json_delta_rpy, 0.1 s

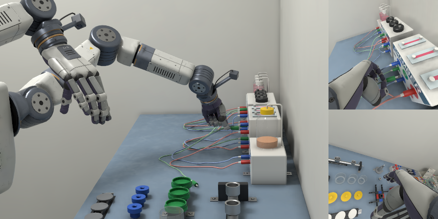R 445 77 345, 0 0 -100, 100 0 0, 96, tips 15 -12 123, 21 106 124, 4 106 125, -13 107 122, -28 104 102. L 295 838 81, 38 9 -92, 59 -79 16, 0, tips 18 -37 106, 20 -52 108, 7 -44 67, -10 -41 60, -21 -41 54. Base. Camera 1240 -638 614, -61 75 -25, 78 62 -5

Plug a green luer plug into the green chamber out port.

{}
